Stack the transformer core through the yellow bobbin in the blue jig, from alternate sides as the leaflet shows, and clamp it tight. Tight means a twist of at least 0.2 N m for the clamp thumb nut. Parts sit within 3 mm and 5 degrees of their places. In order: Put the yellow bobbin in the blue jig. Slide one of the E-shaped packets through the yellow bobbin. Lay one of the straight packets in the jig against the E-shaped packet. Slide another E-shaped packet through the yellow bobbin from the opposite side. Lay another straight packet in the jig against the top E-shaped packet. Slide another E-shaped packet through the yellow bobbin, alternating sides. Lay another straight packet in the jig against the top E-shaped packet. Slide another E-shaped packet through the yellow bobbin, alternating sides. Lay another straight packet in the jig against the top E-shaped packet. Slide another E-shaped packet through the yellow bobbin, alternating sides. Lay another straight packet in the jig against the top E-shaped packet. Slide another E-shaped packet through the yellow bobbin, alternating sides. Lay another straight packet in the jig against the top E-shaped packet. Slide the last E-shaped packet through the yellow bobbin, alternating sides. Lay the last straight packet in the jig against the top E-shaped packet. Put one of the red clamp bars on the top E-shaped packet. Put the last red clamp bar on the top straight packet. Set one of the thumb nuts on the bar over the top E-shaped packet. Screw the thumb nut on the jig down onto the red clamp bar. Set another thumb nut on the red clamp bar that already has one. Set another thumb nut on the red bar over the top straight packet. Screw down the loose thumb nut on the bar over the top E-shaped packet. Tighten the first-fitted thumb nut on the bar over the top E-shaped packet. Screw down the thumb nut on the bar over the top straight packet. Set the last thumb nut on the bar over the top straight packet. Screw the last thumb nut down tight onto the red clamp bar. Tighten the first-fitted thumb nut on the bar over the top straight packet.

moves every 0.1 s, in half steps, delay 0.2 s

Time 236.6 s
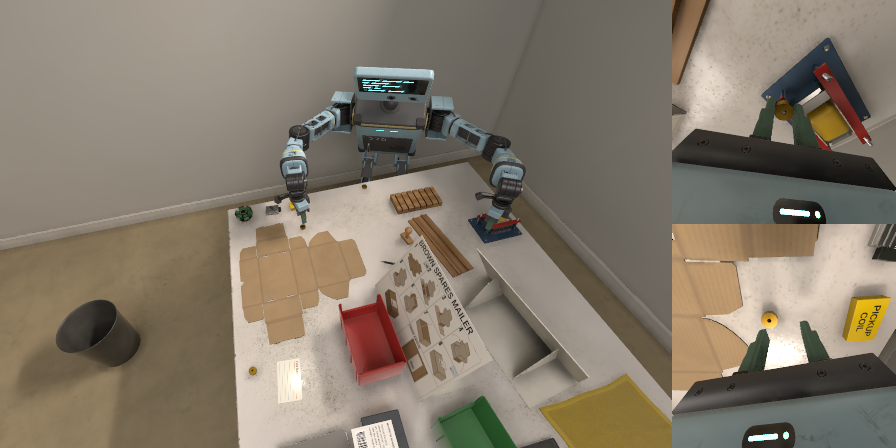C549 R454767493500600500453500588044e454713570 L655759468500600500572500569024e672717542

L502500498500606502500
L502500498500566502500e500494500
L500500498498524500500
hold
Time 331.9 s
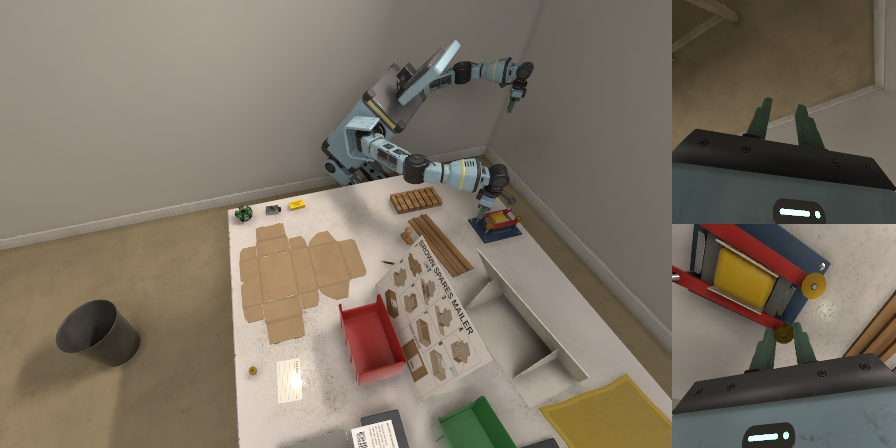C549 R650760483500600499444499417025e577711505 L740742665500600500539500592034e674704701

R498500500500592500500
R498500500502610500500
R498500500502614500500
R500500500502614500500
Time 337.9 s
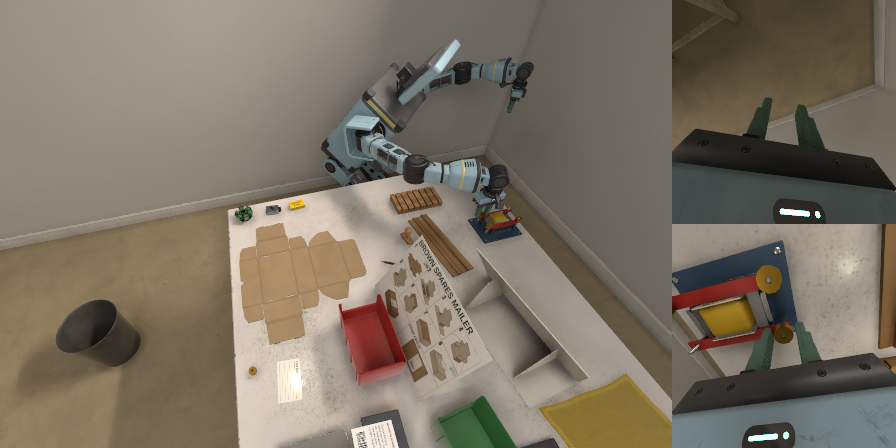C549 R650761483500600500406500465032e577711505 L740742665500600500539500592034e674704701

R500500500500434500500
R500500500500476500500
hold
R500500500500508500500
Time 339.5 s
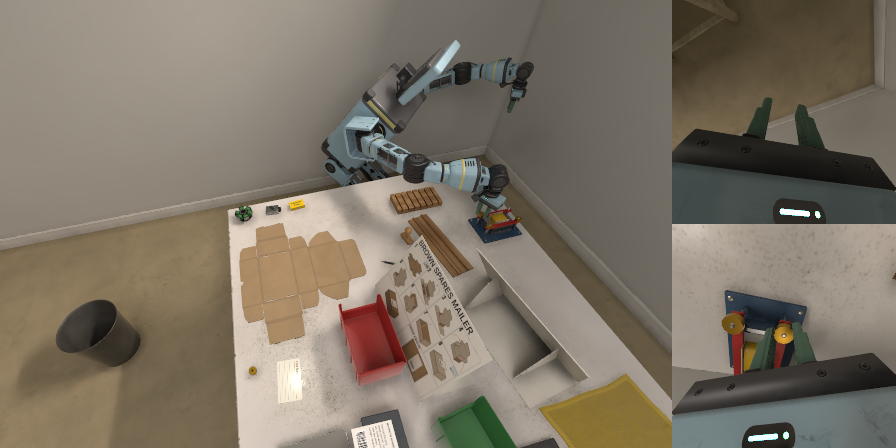C549 R650761483500600499438501578024e577710505 L740742665500600500539500592034e674705701

R498500500502614500500
R498500500502614500500
R498500500502616502500e502490504
R498500500502616500500
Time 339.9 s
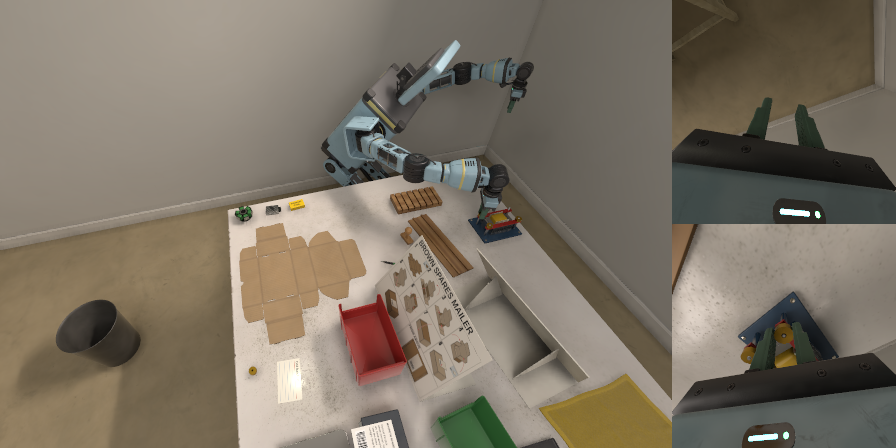C549 R650761483500600499530501596024e576710505 L740742665500600500539500592034e674705701

R498500500502614500500
R498500500502614500500
R498500500502614500500
R500500500502614500500
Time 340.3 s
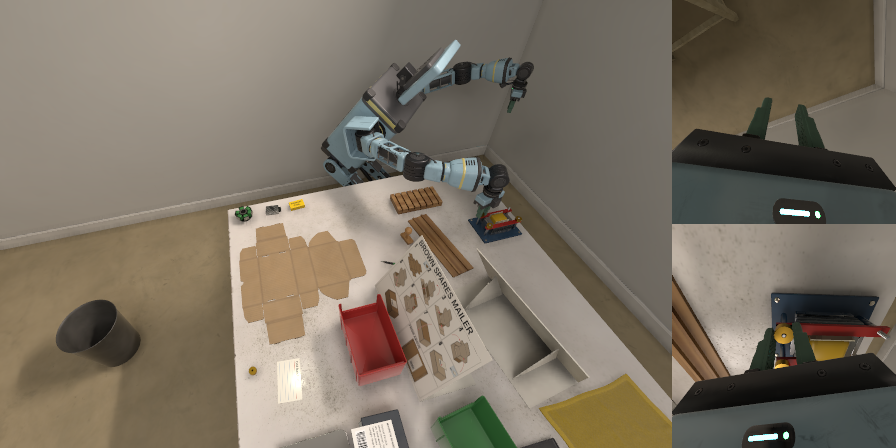C549 R650761483500600499592501539024e577708505 L740742665500600500539500592034e674705701

R500500500502614500500
R500500500502616500500
R500500500502614500500e500490502 Le500502500
R500500500500614500500 Le498492500
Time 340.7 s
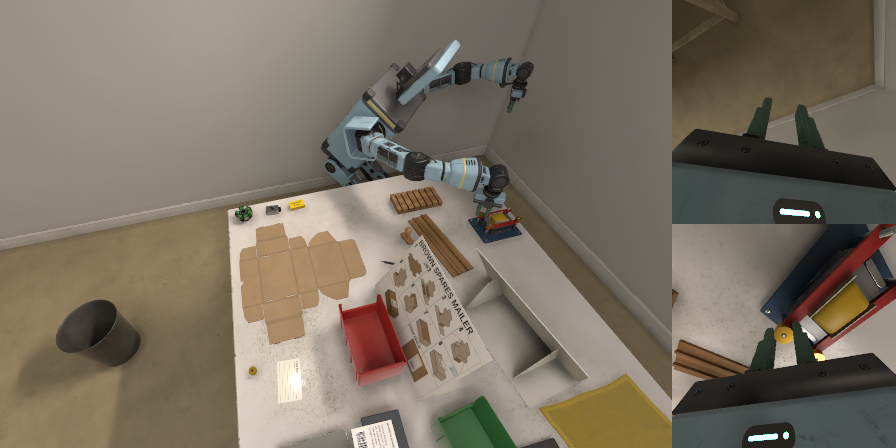C549 R650761483500600499589500455024e577708506 L740742665500600500539500592034e674705701

R500500500500616500500
R500500500500606500500
R500500500500566500500
hold
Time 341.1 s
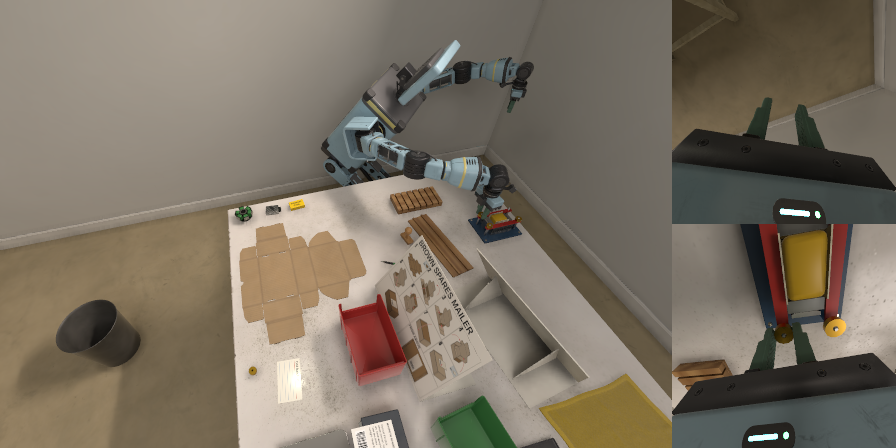C549 R650761483500600499523499403024e577706506 L739742665500600500539500592034e674704701

hold
hold
R500500500500500500510
R500500500500500500508
hold
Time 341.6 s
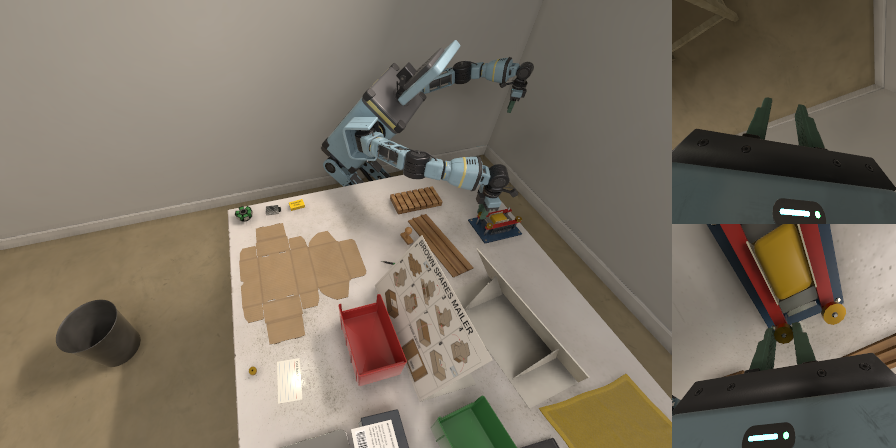C549 R650761483500600499504499400024e577706506 L740742665500600500539500592034e674704701

hold
R500500500500474500500
R500500500500428500500
R500500500500396500500
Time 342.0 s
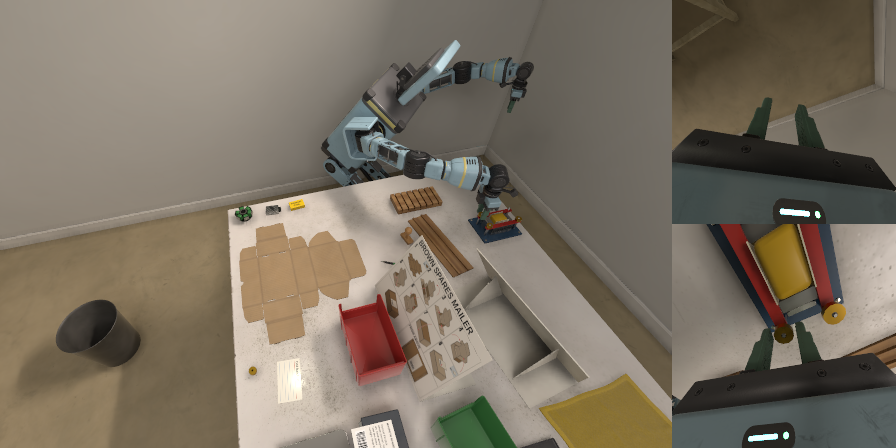C549 R650761483500600499504499400032e577706506 L740742665500600500539500592034e674704701

R500500500500388500500
R500502500500386500500
R500502500500386500500
R500500500498386500500
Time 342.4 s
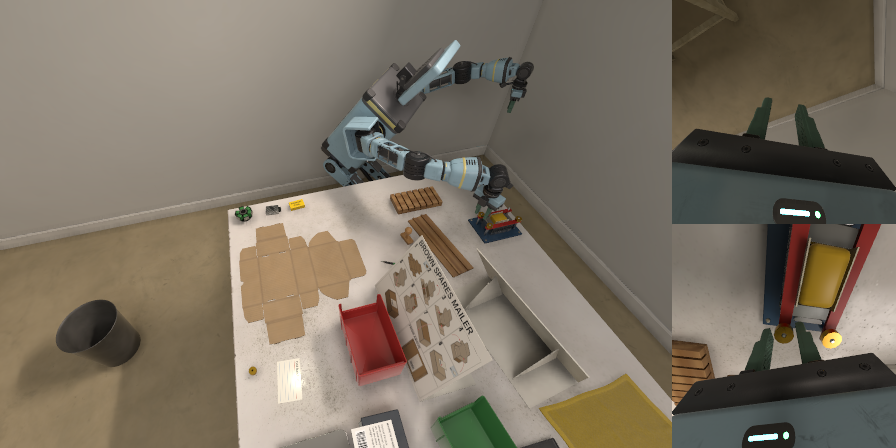C549 R650761483500600500566500425032e577707506 L740742665500600500539500592034e674704701

R500498500498386500500e500496498
R500500500500386500500
R500500500500386500500
R500500500500384500500
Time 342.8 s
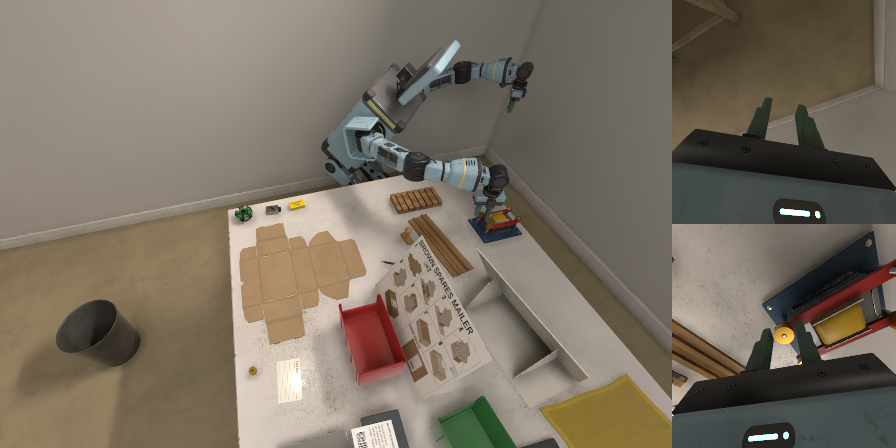C549 R650761483500600499600500502032e577708506 L740742665500600500539500592034e674704701

R500500500500386500500
R500500500500386500500
R500500500500386498500
R500500500500386498500
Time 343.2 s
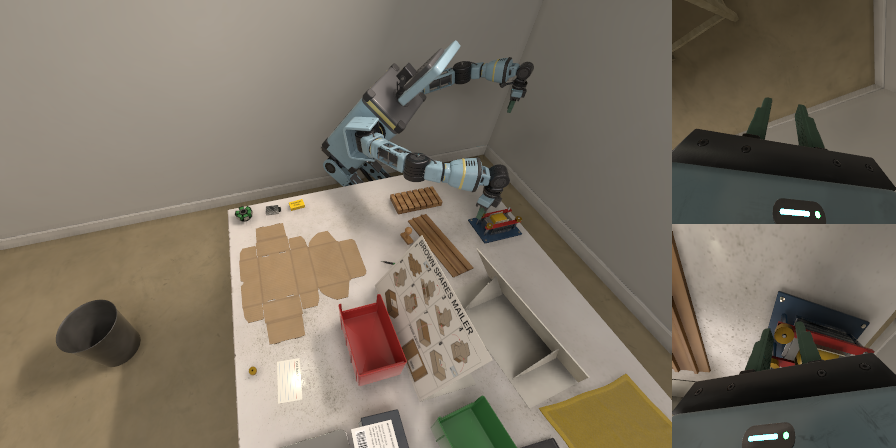C549 R650761483499600500563501578032e577709506 L739742665500600500539500592034e674704701

R500500500498386500500
R500500500498386500500e500498500
R500500500500386500500
R500500500500386500500
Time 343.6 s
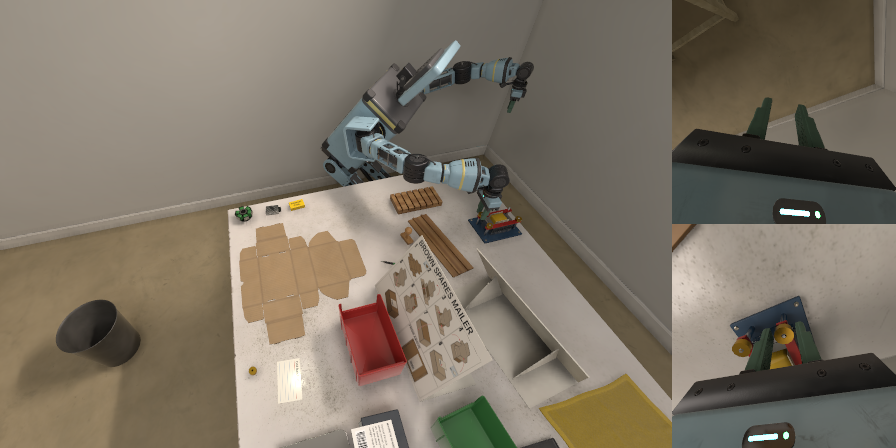C549 R650761483500600499481501598032e577710505 L739742665500600500539500592034e674704701

R500502500500386500500
R500500500500386500500
R500500498500386500500
R500500500500386500500
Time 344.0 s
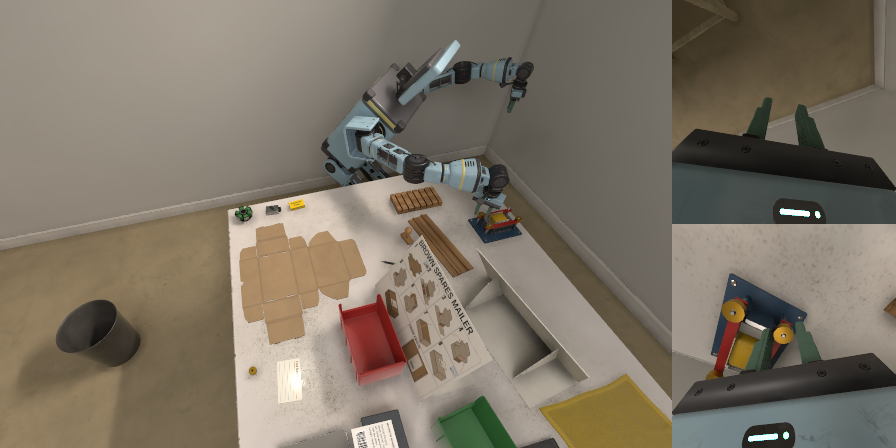C549 R650761483500600499413500549032e577711505 L740742665500600500539500592034e674704701

R500500500500388500500e498494502
R498500500498386500500
R500498500498386500500
R500502500500412500468
